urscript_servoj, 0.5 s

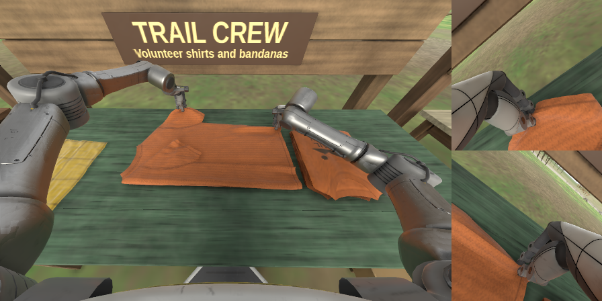R joints 47 48 -45 102 36 -75 54, 733 -253 833, 3 0 -100, 100 -1 3, 0, tips 17 42 135, 26 54 136, 3 53 135, -11 51 132. L joints 83 45 -86 50 -97 45 -151, 852 231 860, 2 0 -100, -100 1 -2, 0, tips 17 -41 135, 26 -55 136, 10 -55 136, -11 -52 132. Torso joints 624. Base. Head 0 48. Camera 136 0 1320, 67 0 -75, 0 -100 0
servoj([0.8180, 0.8413, -0.7857, 1.7773, 0.6319, -1.3142, 0.9449]) # right
rq_move(255) # right
set_thumb([0.017, 0.042, 0.135]) # right
set_index([0.026, 0.054, 0.136]) # right
set_middle([0.003, 0.053, 0.135]) # right
set_ring([-0.011, 0.051, 0.132]) # right
servoj([1.4466, 0.7858, -1.4956, 0.8780, -1.6956, 0.7897, -2.6388]) # left
rq_move(255) # left
set_thumb([0.017, -0.041, 0.135]) # left
set_index([0.026, -0.055, 0.136]) # left
set_middle([0.010, -0.055, 0.136]) # left
set_ring([-0.011, -0.052, 0.132]) # left
set_torso([0.624])
set_base([0.000, 0.000, 0.0000])
set_head([-0.0002, 0.8373])

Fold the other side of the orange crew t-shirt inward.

servoj([0.8114, 0.8708, -0.7859, 1.8366, 0.6176, -1.3223, 0.9776]) # right
rq_move(254) # right
set_thumb([0.023, 0.082, 0.114]) # right
set_index([0.019, 0.031, 0.124]) # right
set_middle([0.006, 0.041, 0.129]) # right
set_ring([-0.011, 0.052, 0.132]) # right
servoj([1.5058, 0.8874, -1.5155, 1.0678, -1.7484, 0.8306, -2.5117]) # left
set_thumb([0.023, -0.082, 0.114]) # left
set_index([0.019, -0.033, 0.125]) # left
set_middle([0.006, -0.042, 0.129]) # left
set_torso([0.625])
set_base([0.000, 0.000, 0.0001])
set_head([-0.0019, 0.8370])
